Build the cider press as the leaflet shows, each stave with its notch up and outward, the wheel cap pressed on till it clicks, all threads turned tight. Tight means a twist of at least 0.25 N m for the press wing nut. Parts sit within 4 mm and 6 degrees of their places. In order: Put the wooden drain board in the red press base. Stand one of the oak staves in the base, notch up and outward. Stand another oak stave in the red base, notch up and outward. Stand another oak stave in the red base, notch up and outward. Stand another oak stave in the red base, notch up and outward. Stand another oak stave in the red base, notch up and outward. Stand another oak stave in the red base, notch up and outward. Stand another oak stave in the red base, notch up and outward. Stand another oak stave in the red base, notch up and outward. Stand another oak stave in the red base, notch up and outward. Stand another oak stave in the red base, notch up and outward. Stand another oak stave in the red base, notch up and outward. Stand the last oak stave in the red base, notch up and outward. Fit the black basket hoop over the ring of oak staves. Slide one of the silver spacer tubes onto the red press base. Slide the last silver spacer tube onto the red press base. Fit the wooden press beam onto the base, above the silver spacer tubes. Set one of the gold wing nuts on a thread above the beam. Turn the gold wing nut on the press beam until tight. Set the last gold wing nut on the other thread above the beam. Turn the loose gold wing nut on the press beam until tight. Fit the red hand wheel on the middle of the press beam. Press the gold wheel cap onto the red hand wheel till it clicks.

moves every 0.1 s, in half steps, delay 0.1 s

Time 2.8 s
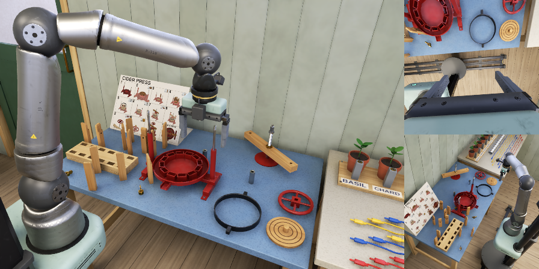C531 R504608431500600500592500460110e417532414

hold
B500496500
B500485500
B500471500
B500458500
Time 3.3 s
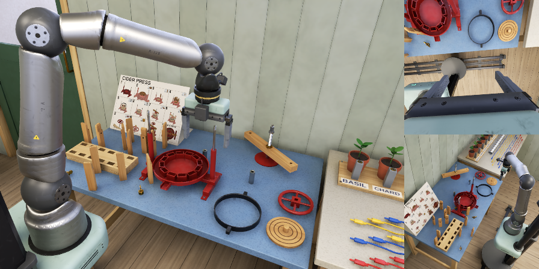C531 R510608429500600500592500460110e423532412

B500448500
B500443500
B500441500
B500444500
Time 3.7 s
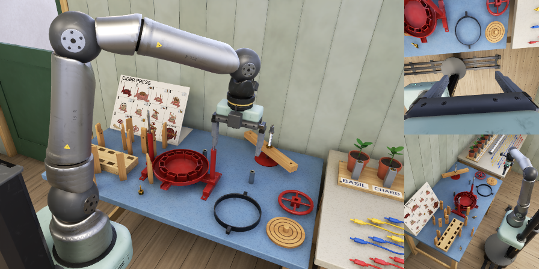C531 R533608419500600500592500460110e445532402

B500450499
B500460499
B500472500
B500486500
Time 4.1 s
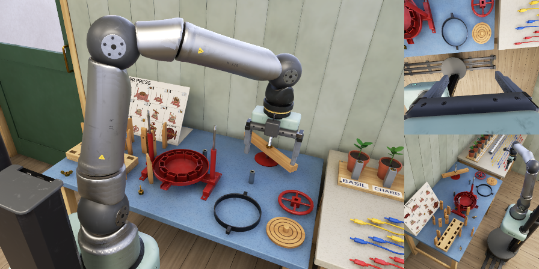C531 R550609411500600500592500460110e463532394

hold
hold
hold
hold
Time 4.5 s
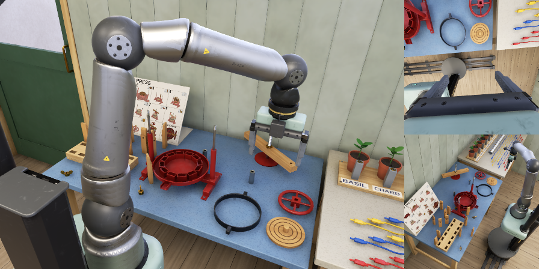C531 R550608411500600500592500460110e463532394

hold
R508502508
R517510516500500500460
R530542526500500500460
R543574531500500500460
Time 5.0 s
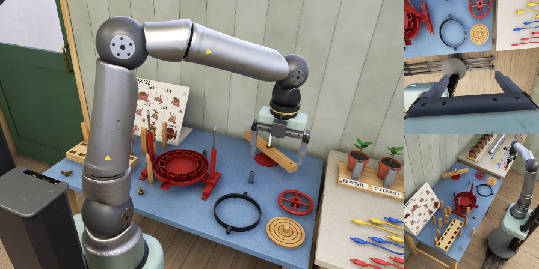C531 R554612414500600500592500460074e467534400

R548596535500500500472
R547604537
R546608535
R546612535
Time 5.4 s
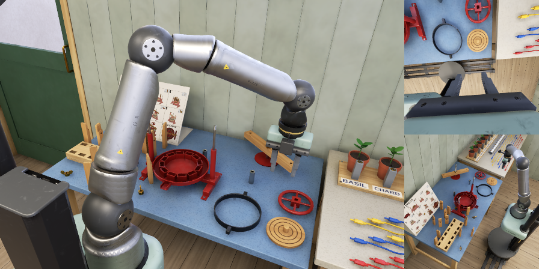C531 R563632422500600500592500460046e481543416

R543614533e563558557
R540614530
R538616529
R535616525
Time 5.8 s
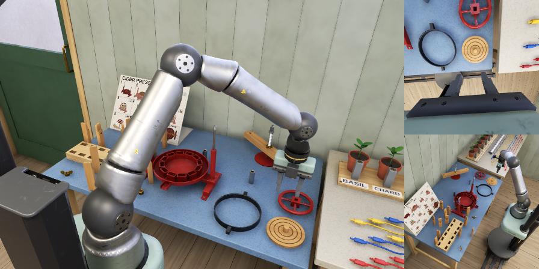C531 R573658429499600500592500460046e496557427

R528616522
R523612518e549568529
R514594512
R508572508
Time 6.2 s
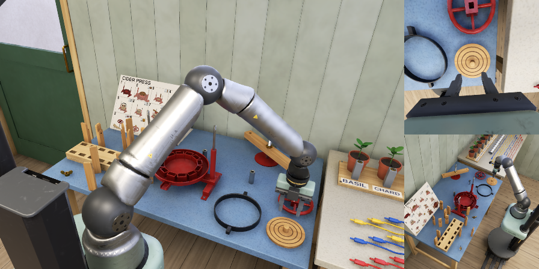C531 R578683433499600500592500460046e507571433

R504544502
R502524501
R499510502
hold
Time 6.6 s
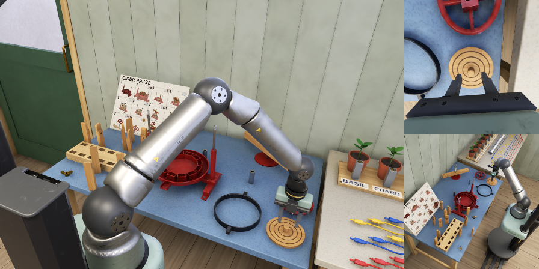C531 R579692434500600500592500460046e509575434

hold
hold
hold
R499520497
R499540497
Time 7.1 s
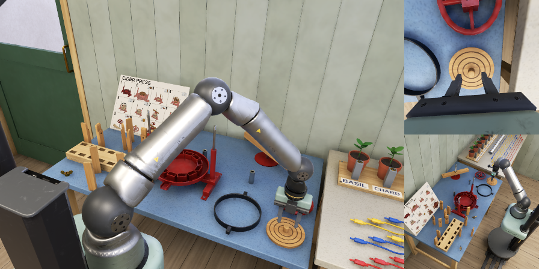C531 R579693434500600500592500460046e510576434

R500540500
R499528502500502500460
R498516499500502500460
R500506500500500500466
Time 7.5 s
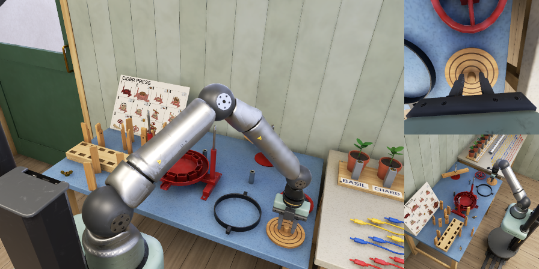C531 R579700434500600500591500459019e512580434

hold
R500498500
R500478500
R496452500
R471430501
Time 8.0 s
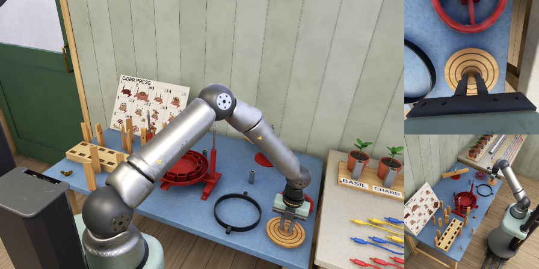C531 R578695434500600500591500459019e510576434

R441420506e435428501
R416424510e419424503
R401436515
R394448521
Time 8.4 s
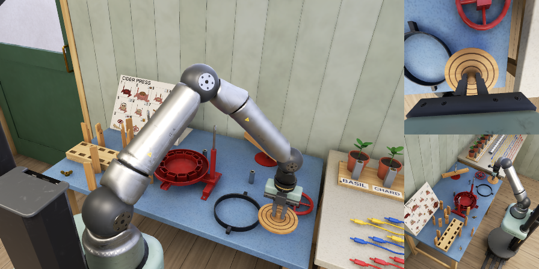C531 R564681435500600500591500459019e494560433

R392454526
R391460533
R391464539e410456488
R393468549
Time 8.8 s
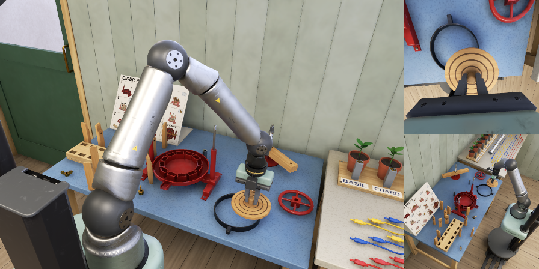C531 R537670442500600500591500459019e474547429

R395472558
R401476565
R407480572
R413484579
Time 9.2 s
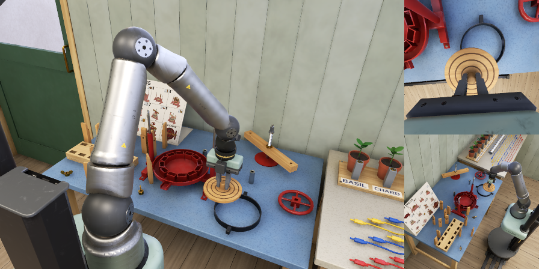C531 R515664456500600500591500459019e458542426

R418486587e447502513
R424492594e451512525
R431496599e458520532
R440502603
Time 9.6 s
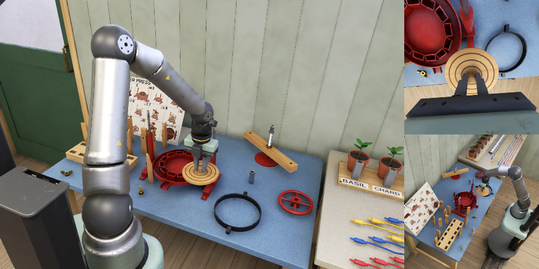C531 R498662476500600500591500459019e447544430

R445508607
R451518607
R461526605
R470542592
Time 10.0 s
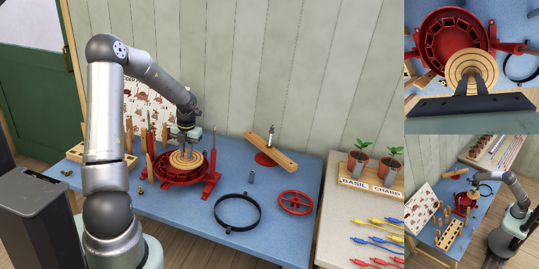C531 R487665497500600499591500459019e441554443

R479556571
R489556541e495544543
R499546513
R503528499
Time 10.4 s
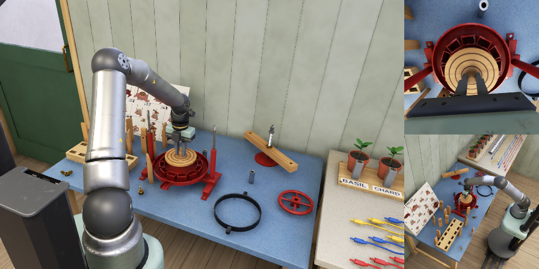C531 R483677510500600500591500459019e440564453

R503512499
hold
hold
hold
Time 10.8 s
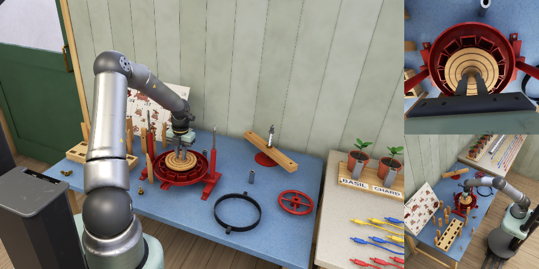C531 R483679510500600500591500459019e441564453

R500502500500498500500
R500508500
R500512500
R500514500
R501516498
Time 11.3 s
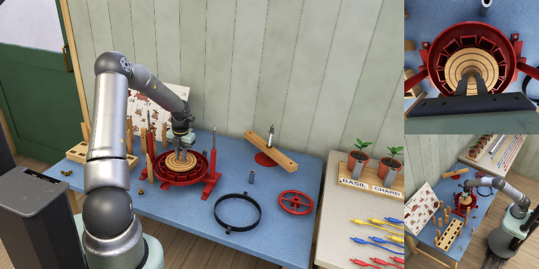C531 R483681510500600500592500460019e441565454

R500518500
R500522500
R500526500
R500518500
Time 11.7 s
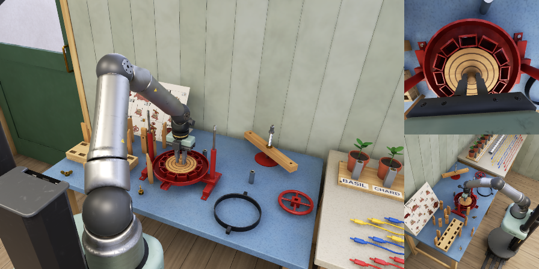C531 R483687510500600500592500460019e442568456

hold
hold
R500500500500500500517
hold
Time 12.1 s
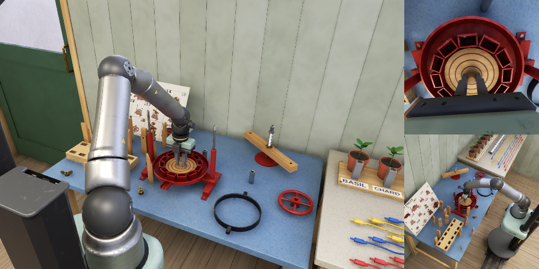C531 R483688510500600500592500460036e442568457

hold
hold
R501488498
R503468499
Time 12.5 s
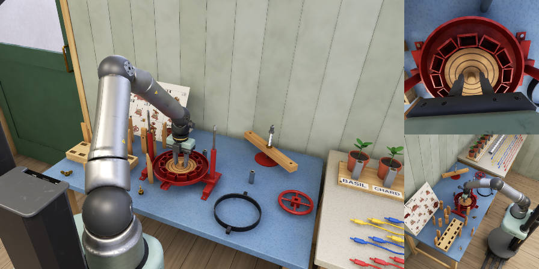C531 R483687510500600500592500460036e442568456

R512450486508496497524
R531444461518488492500
R551450439526482489500
R561468426532480490500
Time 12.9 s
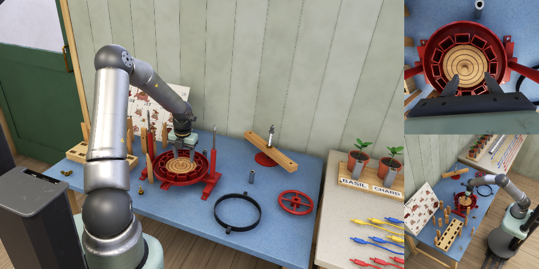C531 R492675500505599516595500470060e446554444

R555484432530482491500e572442422
R540494452520488493500e557468448
R523504471513490495500e550484464
R522504474512492496500e556488465
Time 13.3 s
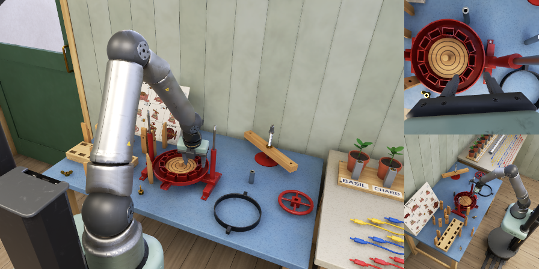C531 R500674490507595532598500479060e461546431

R522502472512492498500e563488459
R522504474512492498500e571492454
R519504475512494498500e573496450
R514504482510494498500e566500456
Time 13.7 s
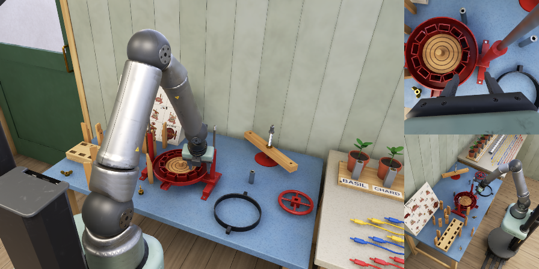C531 R504675485507592539599500483060e476544421

R510504487507496499500e557504461
R508510486504496502500e565510460
R507514483502496501500e583520448
R509506489504496500500e594526431
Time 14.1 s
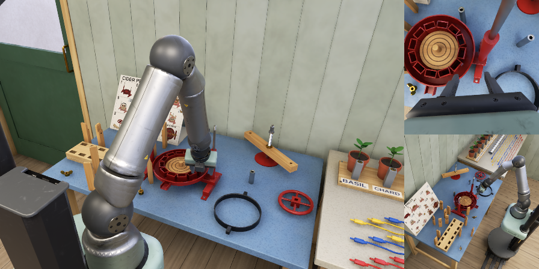C531 R506677482506590542599500486060e491546412

R510496491507496499500e581526430
R511498489507496499500e560524445
R510502491509496499500e547522455
R510504491e540522461
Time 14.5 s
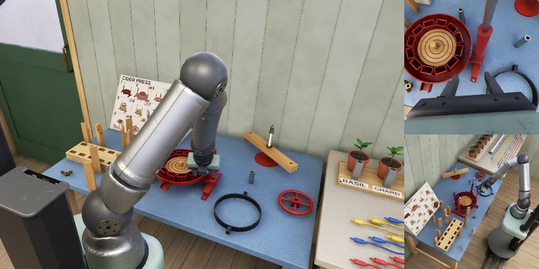C531 R508677479505588548599500489060e506551399

R509504489506498500500e537520463
R509504489506496500500e532520466
R509504489506496500500e529520467
R509506489505498498500
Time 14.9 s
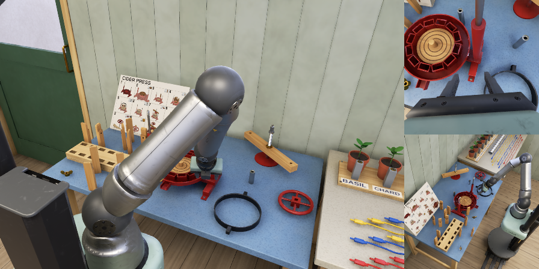C531 R510678477504586551600500491060e513555392

R516516476510494498500e547542444
R534538456520488500500e585592386
R543554444526486500500e596634354
R535564454524488499500
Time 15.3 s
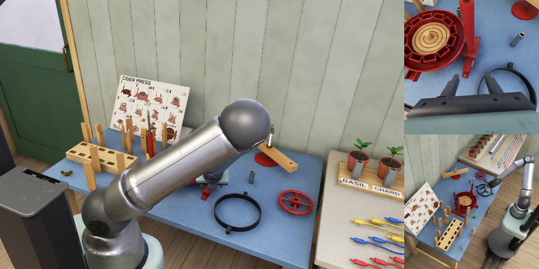C531 R517685468501578562600500499060e528574370

R520566472515490500500
R511556485
R503540493502500501500
R501522498
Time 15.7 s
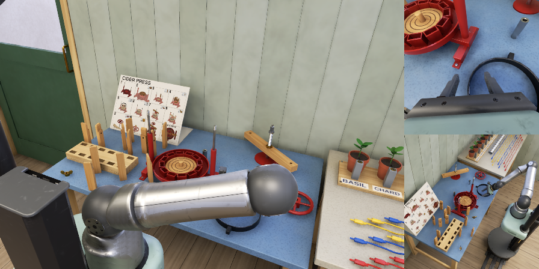C531 R520698464498573568600500503060e536593359

R500508500500500500500
hold
R500500500
hold
hold
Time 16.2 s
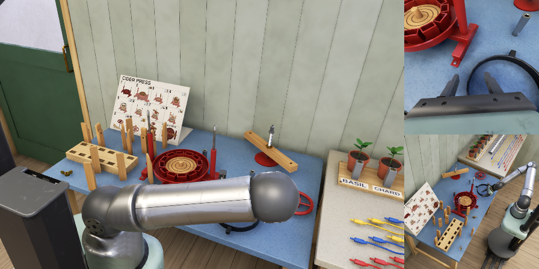C531 R520698464498573568600500503060e536594359

hold
hold
R498500499
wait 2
R497476501
R492450503498496499474
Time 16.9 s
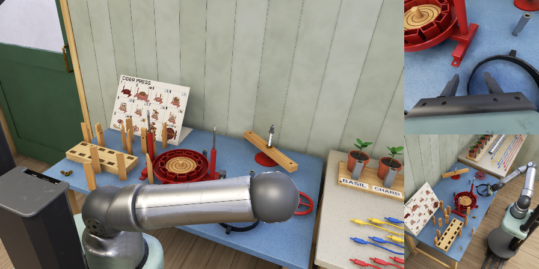C531 R519696464498573568600500503060e536592359

R469428511494484498500
R445416523489472500500
R422420530484460498500
R409428536483452495500
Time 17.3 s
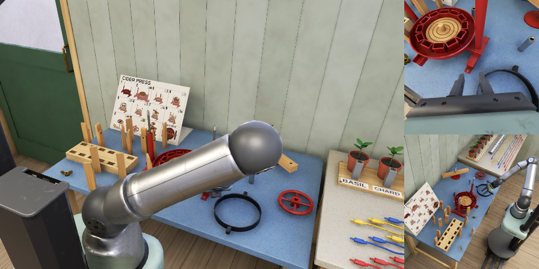C531 R505677469484580558596499528034e522564375

R402436537481448494500
R398442537480448492500e372410609
R395448539480446490500e378434594
R397452539481444488500
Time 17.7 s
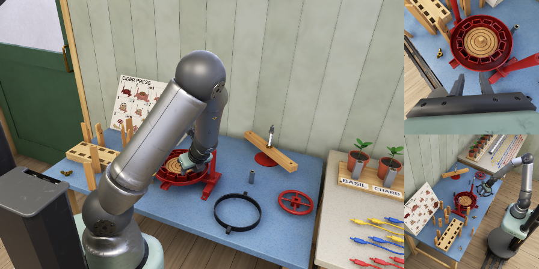C531 R485666477471588539580500560034e495544398

R397458539483442484500
R396462541485442483500
R396466541488440482500
R395472543489440480500
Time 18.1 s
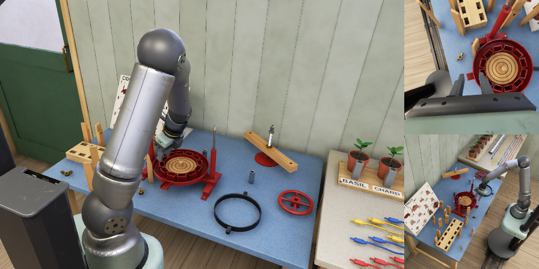C531 R462657485471595515546500589034e478540410

R395476545492440477500
R396482546495440476500
R396492546497440477500
R397502548499440476500
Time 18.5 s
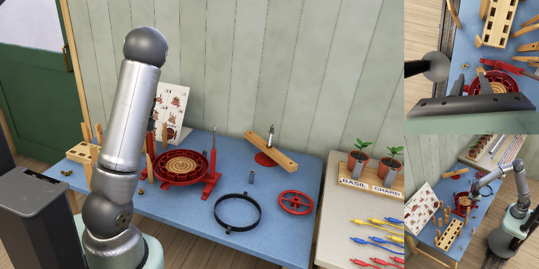C531 R439653495486599500500500600034e468543424

R407520546502446479500
R421538539505456483500
R451550523505472489500
R478552510502488496500
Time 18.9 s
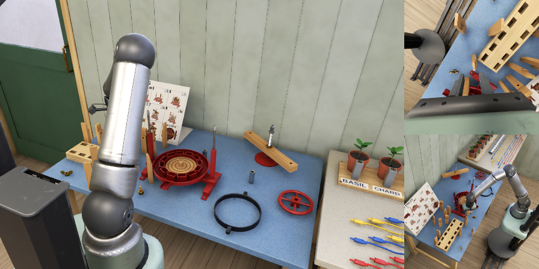C531 R422660503500600500467500594034e459550438

R497538503500496500500
R499520502
hold
hold
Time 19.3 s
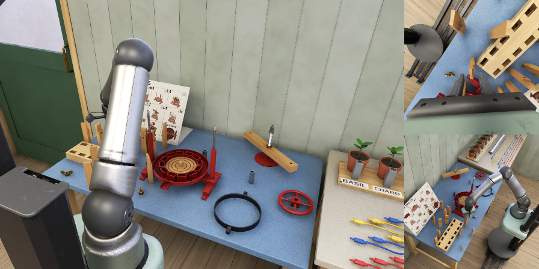C531 R421666503500600499465501594034e459553442

hold
hold
R500520500
R501540498
R502544501
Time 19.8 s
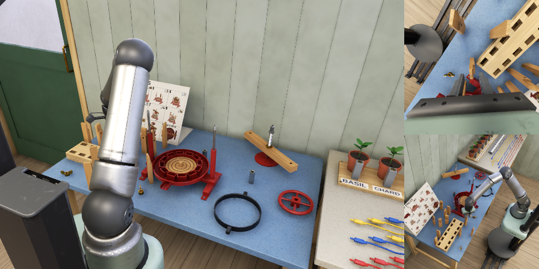C531 R421669503500600500466500594034e459555444

R502538501502502501500
R500526500
R500514500500500500466
hold
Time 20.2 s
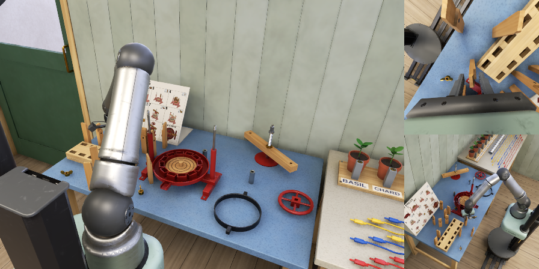C531 R422676503500600500466500594034e458557446

hold
hold
R500496500
R500476500
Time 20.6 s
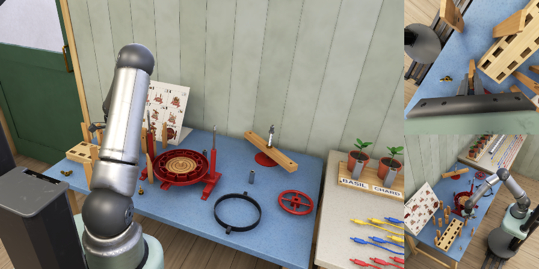C531 R422676503500600500466500594009e458557446

R500450500
R507420499500502500500
R516398498500504500500
R530388495500508500500
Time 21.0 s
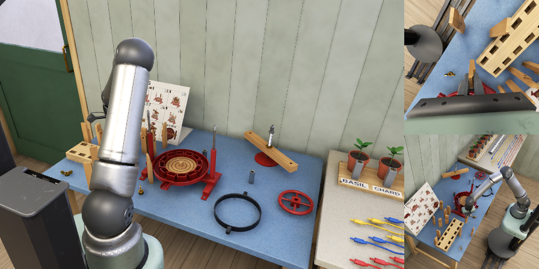C531 R423660503500600500468500595009e460550437

R548392494500514500500
R570406494498520499500
R586422497498524499500
R600440505500528500500
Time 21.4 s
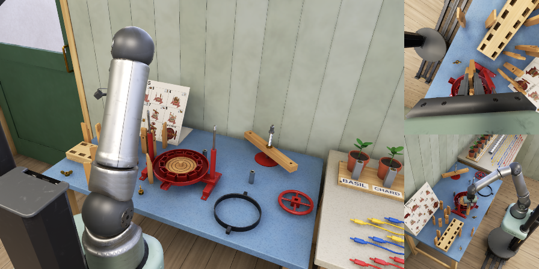C531 R441637502500600500484500599009e463542424

R610458511500532500500
R614478524500534500500
R614496534500534500500
R609512545498534499500
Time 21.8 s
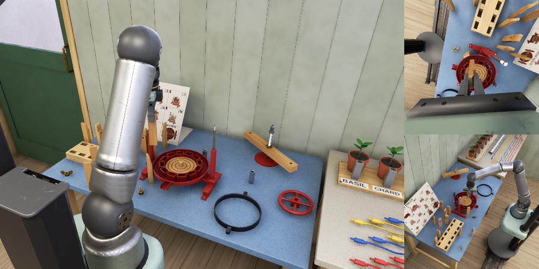C531 R463632507500600500507500600009e469542423

R605526555500534500500
R596540562501534498500
R584552563501530498500
R565564557501524498500
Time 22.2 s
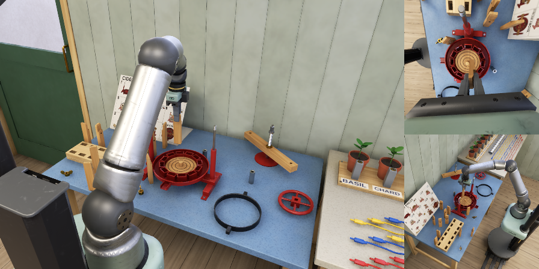C531 R484641521500600499532501595009e478553435

R548568546503518499500
R525560528503510499500
R508550512
R499530502500500500500
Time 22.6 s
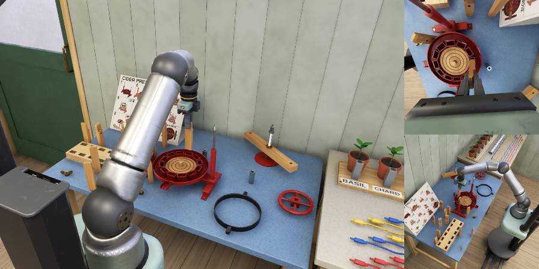C531 R491655527500600500540500592009e482562444

R498512499
hold
hold
hold
R500504500
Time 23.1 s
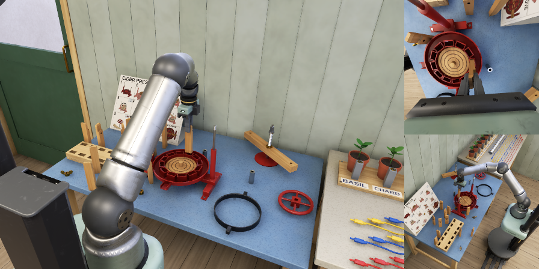C531 R491656527500600500540500592009e482563444

R500508500
R500512500
R500514500
R500516500
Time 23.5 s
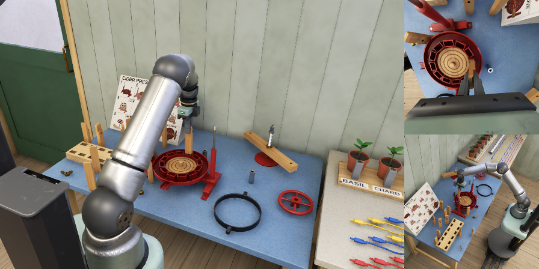C531 R491659527500600500540500592009e482564445

R500518500
R500524500
R500526500
R500516500
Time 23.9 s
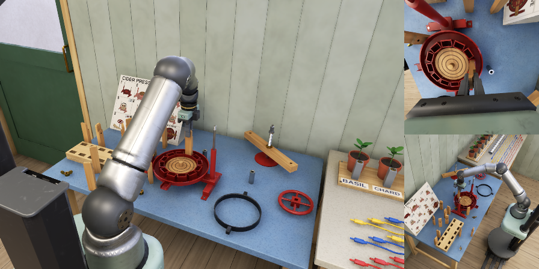C531 R491663527500600500540500592009e483565446

hold
hold
R500502500500500500513
hold
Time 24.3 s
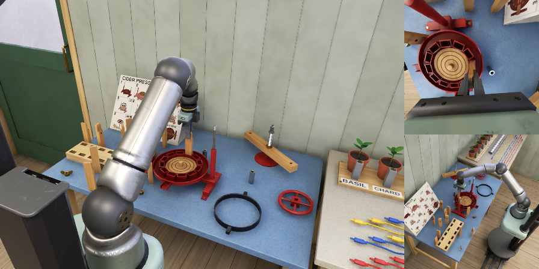C531 R491664527500600500540500592022e483566446

hold
hold
R500496500
R498476499
R491454505500502500512
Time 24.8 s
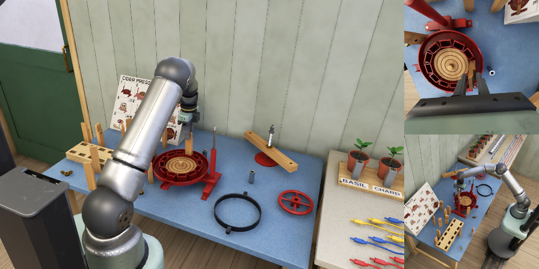C531 R491663527500600500540500592022e483565446

R464440520
R434438538500502500500
R411452547500502500500
R401472554500504500500
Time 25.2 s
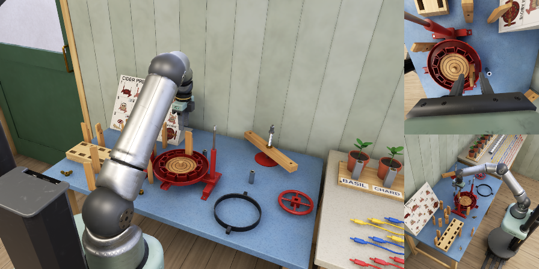C531 R478649534500600500542500591034e475564448

R395490558500504500500
R394502557500504500500
R396516556500504500500
R400528553500504500500
